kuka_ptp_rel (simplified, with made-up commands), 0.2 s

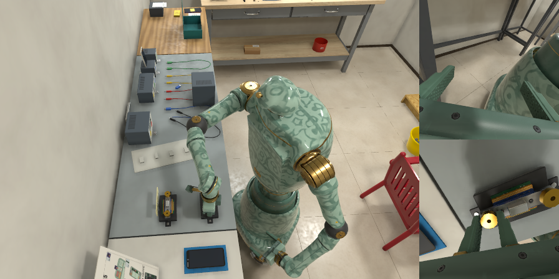R joints 99 -7 -91 73 -125 107 78, 470 108 902, -1 0 -100, -51 -86 0, 26. L joints -10 30 -13 67 141 -80 73, 238 224 565, 21 -91 -34, -96 -25 7, 110. Torso joints 253. Base. Camera 724 615 2029, -29 -58 -76, -90 44 1

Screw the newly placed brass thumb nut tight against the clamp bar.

R: PTP_REL {A1 -0.40, A2 -0.19, A3 0.49, A4 -0.06, A5 -1.25, A6 0.87, A7 7.39}
R: GRIP(0.0)
